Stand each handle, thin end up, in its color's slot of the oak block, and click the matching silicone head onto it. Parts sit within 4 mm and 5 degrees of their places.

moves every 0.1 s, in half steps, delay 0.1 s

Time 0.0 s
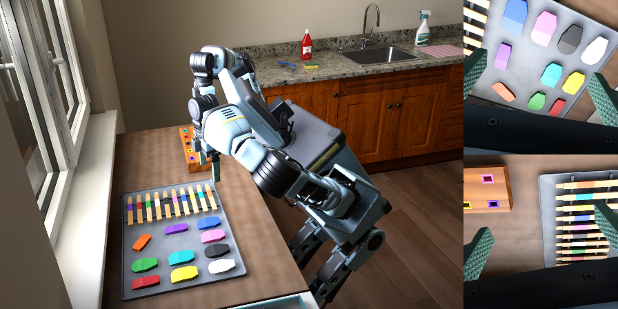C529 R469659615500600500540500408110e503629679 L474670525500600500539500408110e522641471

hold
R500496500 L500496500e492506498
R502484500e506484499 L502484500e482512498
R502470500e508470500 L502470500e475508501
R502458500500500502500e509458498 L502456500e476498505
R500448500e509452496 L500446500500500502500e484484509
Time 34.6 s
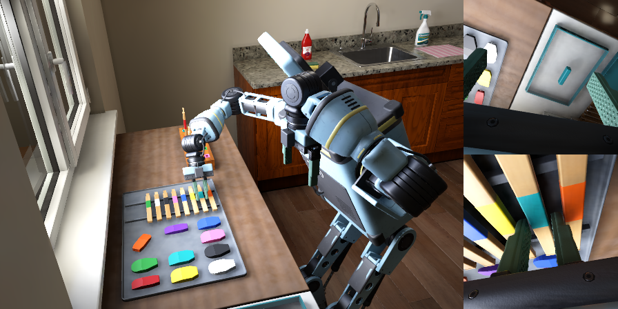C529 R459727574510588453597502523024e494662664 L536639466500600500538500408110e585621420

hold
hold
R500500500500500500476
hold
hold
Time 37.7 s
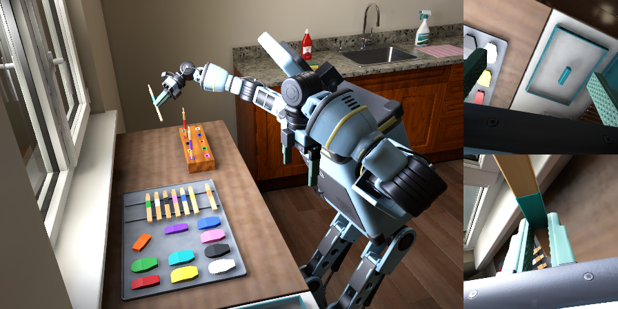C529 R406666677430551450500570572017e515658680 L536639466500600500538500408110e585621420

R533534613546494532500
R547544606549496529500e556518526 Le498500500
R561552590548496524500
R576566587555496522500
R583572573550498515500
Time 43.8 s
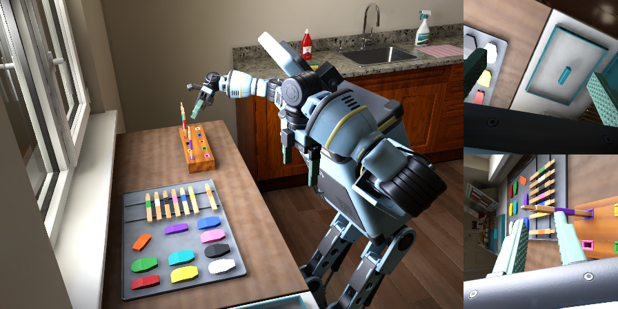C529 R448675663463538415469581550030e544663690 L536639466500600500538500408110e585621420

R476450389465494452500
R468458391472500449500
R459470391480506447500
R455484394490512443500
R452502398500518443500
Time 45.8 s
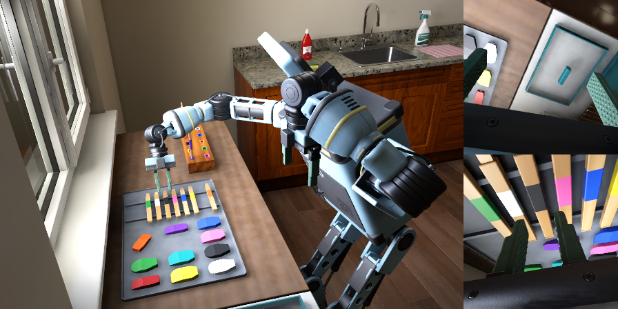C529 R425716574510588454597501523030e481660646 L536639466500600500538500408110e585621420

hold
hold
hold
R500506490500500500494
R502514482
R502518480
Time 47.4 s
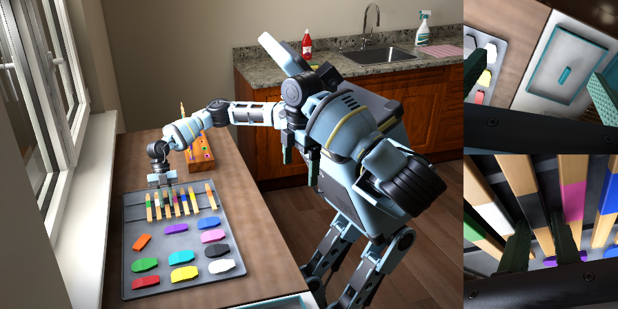C529 R426727566510588454597501523024e479666640 L536639466500600500538500408110e585621420

hold
R500500500500500500476
hold
hold
hold
R500484500
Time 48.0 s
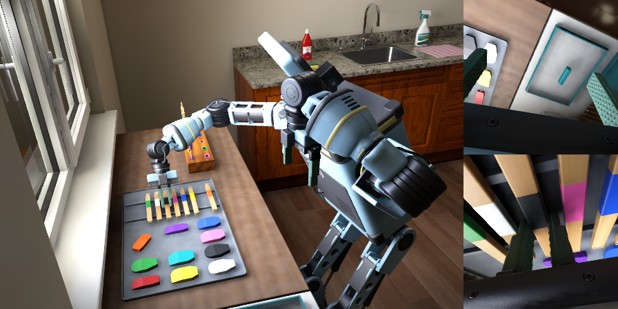C529 R426727566510588454597501523017e479666640 L536639466500600500538500408110e585621420

R500458500
R489438522500492508500
R471438561503478523500
R460442594505470534500
R457448607509466537500
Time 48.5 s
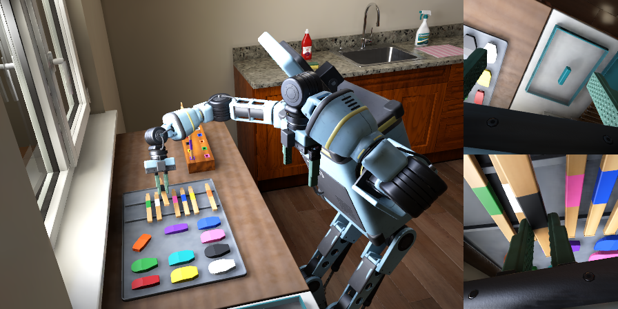C529 R422714574504590456593512533017e481661644 L536639466500600500538500408110e585621420

R461452610513464537500
R464450613514464540500
R472452613514464540500
R476450615516464542500e543484556
R482452617520466543500e551486558
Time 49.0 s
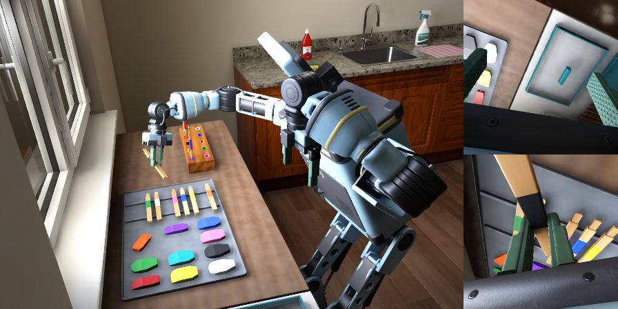C529 R412701605483592465567537564017e489657658 L536639466500600500538500408110e585621420

R490454616522466543500
R498454618524466544500
R508458618525468544500
R517460616527470547500
R526466618529472549500
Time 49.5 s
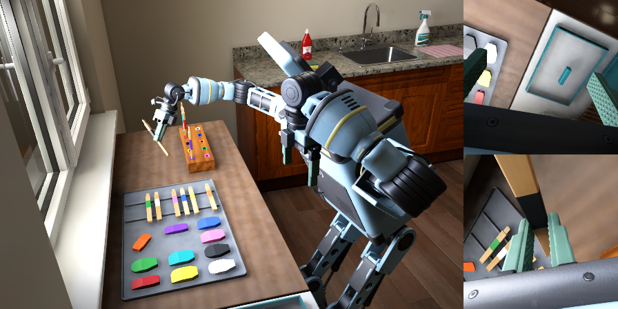C529 R411689637455585475527540588017e506657674 L536639466500600500538500408110e585621420

R537472614529474549500
R549480608529474547500
R560490603529476547500e627538539 Le500500500
R568502594527480545500e632546526
R573516583524482542500e630548513
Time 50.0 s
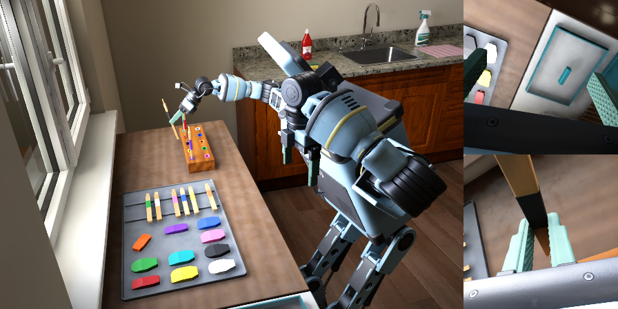C529 R424683667425563482491517598017e536664689 L536639466500600500538500408110e585621420

R575530571523484537500e620548501
R553540548517488528500e583546493
R512542519507494514500
R487536501
R488522498
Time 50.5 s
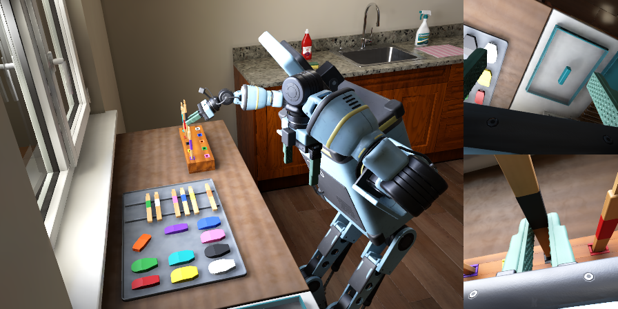C529 R436692680413545482479499598017e561675690 L536639466500600500538500408110e585621420

hold
hold
hold
hold
R500504498
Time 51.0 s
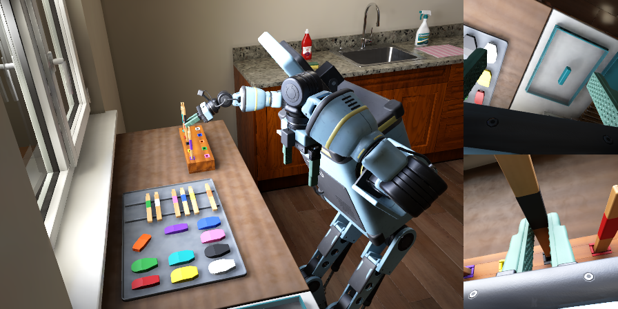C529 R435694680413545482479499598017e560675690 L536639466500600500538500408110e585621420

R502508498
R502514498498498502500
R502518498
R500520500500500500500
R500520500
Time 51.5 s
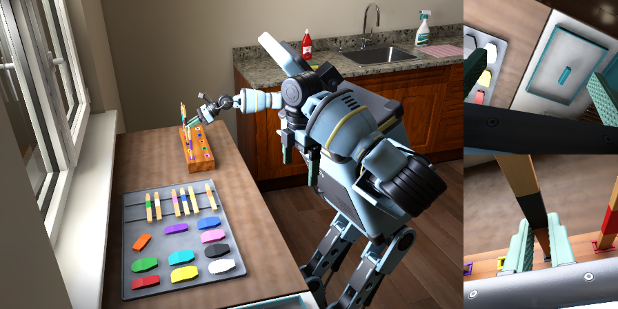C529 R435697680413545481478500598017e561676690 L536639466500600500538500408110e585621420

R500516500
hold
R500500500
hold
R500502500
R500514500
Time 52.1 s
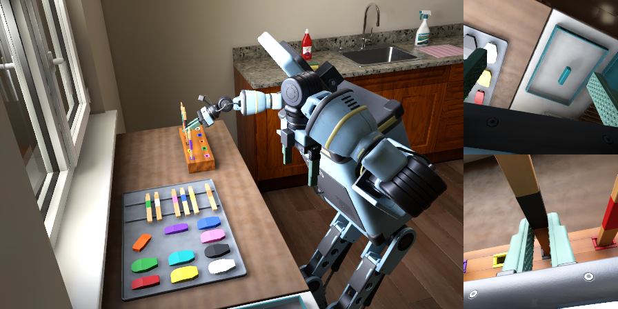C529 R435700680413545481479500598017e561676690 L536639466500600500538500408110e585621420

R500528500
R500532500e500510498
R500528500e498512498
R502520500e500510498
R502514500
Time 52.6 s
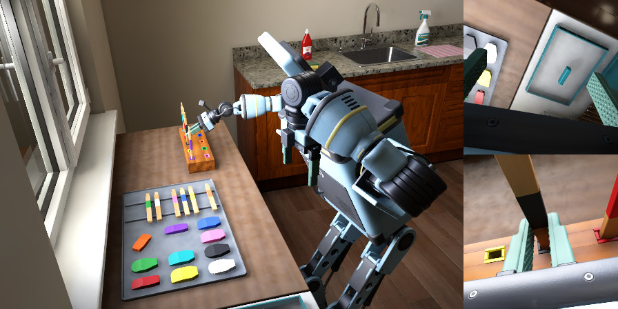C529 R435706680413545481479500598017e561678689 L536639466500600500538500408110e585621420

hold
R500502500
hold
hold
R500502500500500500513
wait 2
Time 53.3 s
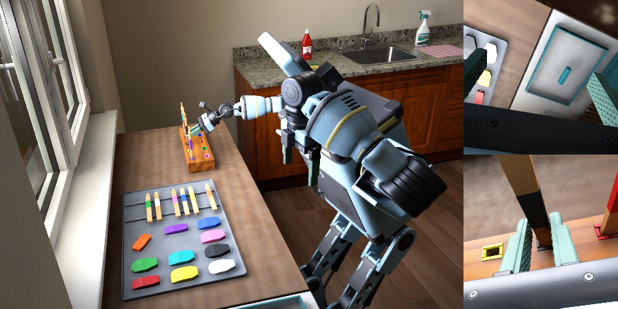C529 R435708680413545481479500598028e561678689 L536639466500600500538500408110e585621420

hold
R512492502
R535480507
R555460499493502492500
R565436481482504478500e545474499
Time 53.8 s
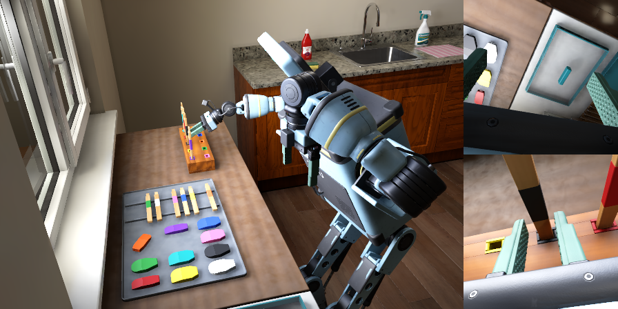C529 R440705681413545481479500598030e564678689 L536639466500600500538500408110e585621420

R560422455470508467500e526460503
R551422431464512460500e505450505
R541430411462514455500e484452509
R535440399462518455500e463456509
R529452392462520455500e453462509
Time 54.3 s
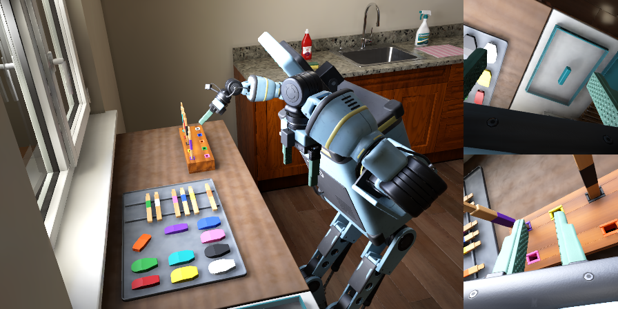C529 R455685665430565472494534594030e569668690 L536639466500600500538500408110e585621420

R524462385464522456500e441468508
R519476381467524454500e425472505
R513486380469526455500e412474500
R507500381473528455500e407482497
R500510384475530454500e394486488
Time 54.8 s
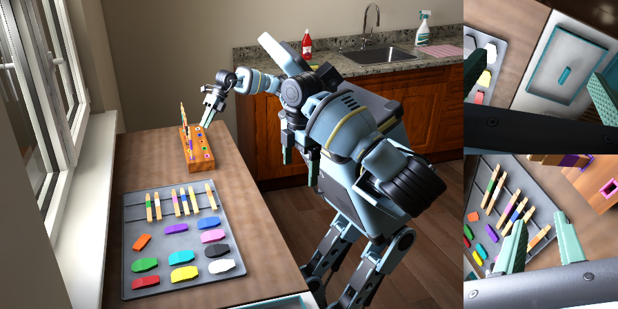C529 R461678633453580463533555576030e552659691 L536639466500600500538500408110e585621420

R494524384477532452500e386496480
R489538387480534451500
R482548392482534451500
R478562399486534450500
R472574408490534449500
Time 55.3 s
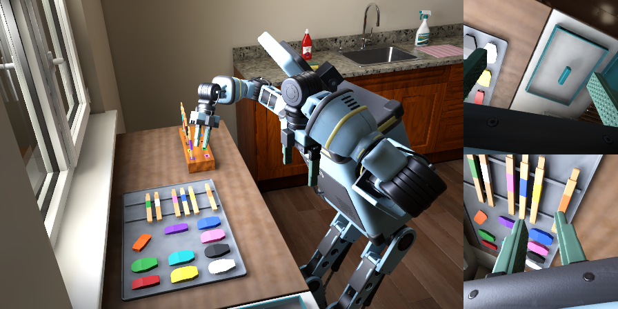C529 R458688603480588457576542550030e522658684 L536639466500600500538500408110e585621420

R468580420492532451500
R466586429495528454500
R467586442496524458500
R476576456498518469500
R490560469
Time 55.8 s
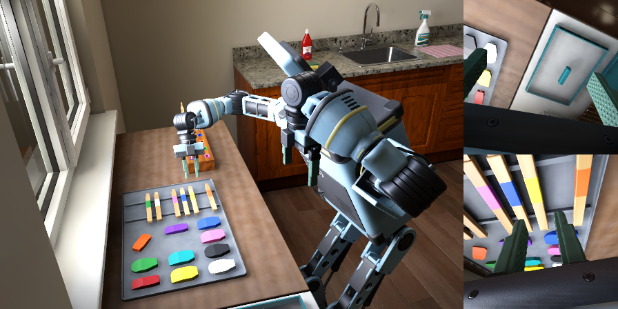C529 R450710583508588454597504525030e498666668 L536639466500600500538500408110e585621420

R500538480500502498500
R504516493
hold
hold
hold
R500506492500500500495
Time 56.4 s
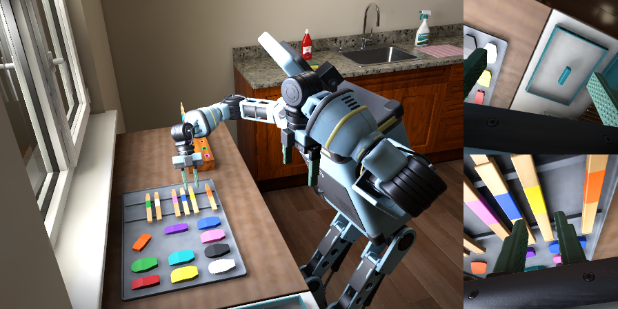C529 R450717579510588454597501523030e495669664 L536639466500600500538500408110e585621420

R502514482
R504518480
R504520482
R504524482
R504530482e493504492
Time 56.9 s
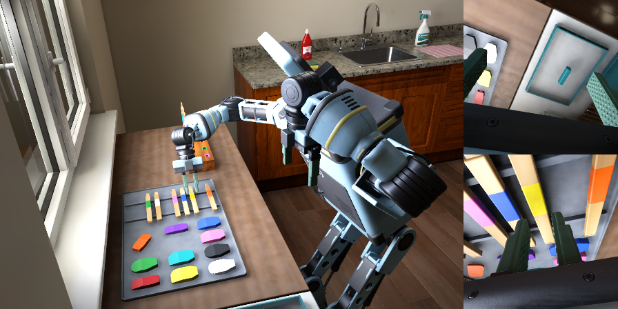C529 R450720576510588454597501523025e493671662 L536639466500600500538500408110e585621420

R503528486
R502520488
R502514492
R501510494
hold
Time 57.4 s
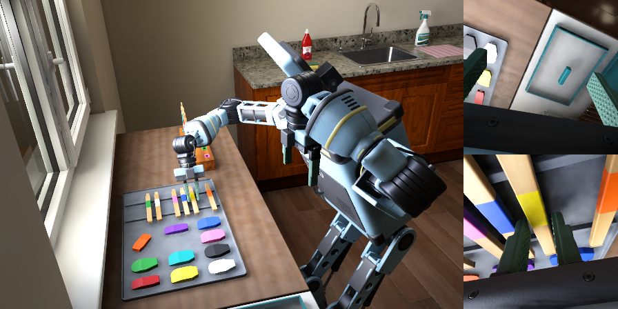C529 R451727572510588454597501523025e491672659 L536639466500600500538500408110e585621420

hold
hold
R500500502500500502475
hold
R500500500
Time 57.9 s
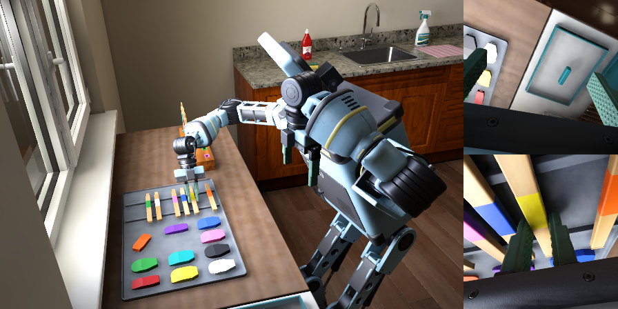C529 R451727572509588454597502523017e491672659 L536639466500600500538500408110e585621420

hold
R500486500
R500460500
R495434513503490507500
R490418537507474518500
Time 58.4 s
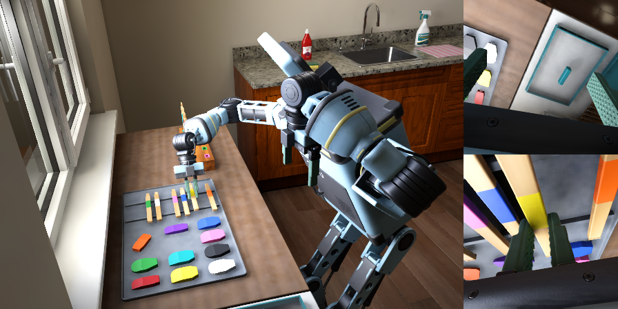C529 R451721572509588454597503524017e492671660 L536639466500600500538500408110e585621420

R482412557510460529500
R475416568515456534500
R472418576521456537500
R467420581524458540500
R464426584526462542500
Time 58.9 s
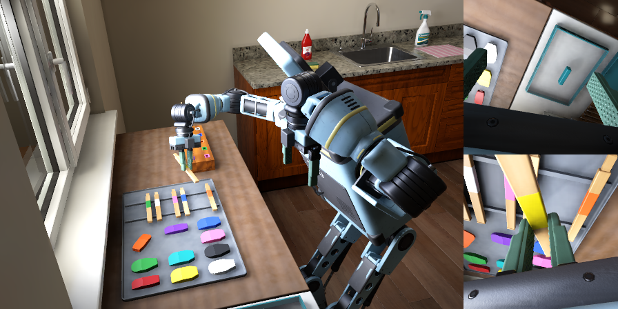C529 R445698589496595468577524559017e495663665 L536639466500600500538500408110e585621420

R463430588528466543500
R460432594529468545500
R462438594529470545500
R463444597529470545500
R465452599529472547500
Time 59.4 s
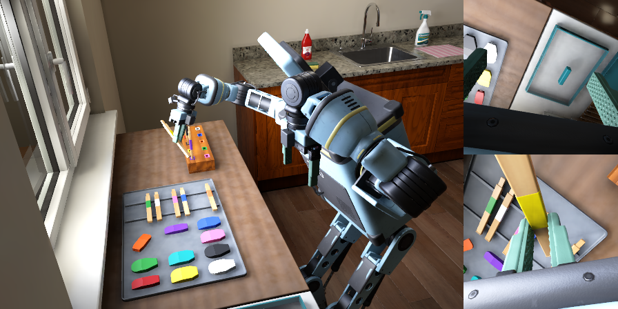C529 R435680614463592487543530586017e503658673 L536639466500600500538500408110e585621420

R468460602529474549500
R476472603527474548500
R489486602525472548500e614502552
R503504603525470548500e633508548
R521524594521470545500e640510535
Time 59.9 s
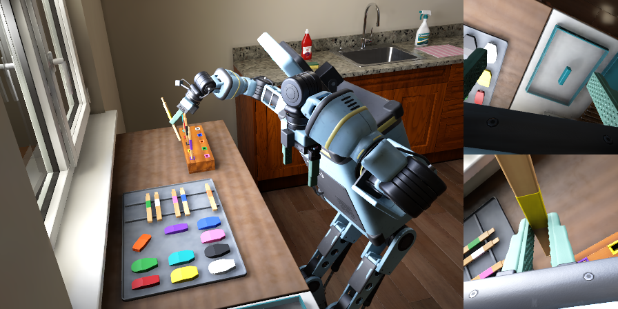C529 R428673642427569494507517598017e526658685 L536639466500600500538500408110e585621420

R540546584518470539500e646508525
R553562570514472530500e631504509
R559568551510476522500e609504498
R541566529507484514500e566506497
R508552510505492507500e515506499
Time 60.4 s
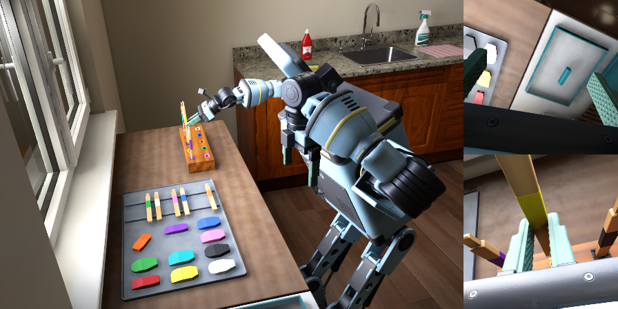C529 R440687661413546483481501598017e561660691 L536639466500600500538500408110e585622420

R488538498
R491522496
hold
hold
R500500500
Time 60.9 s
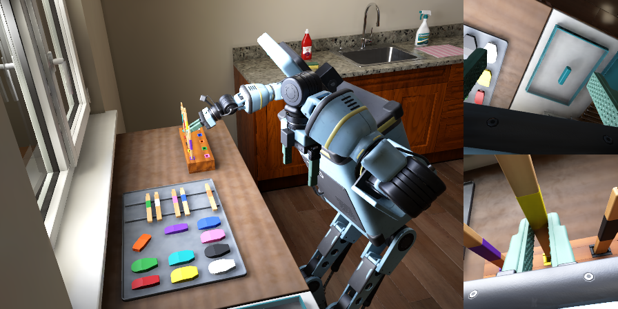C529 R439693661413545481479499598017e562661691 L536639466500600500538500408110e585621420

R500504500
R502508498498500500500
R502512498
R502516498
R500520500
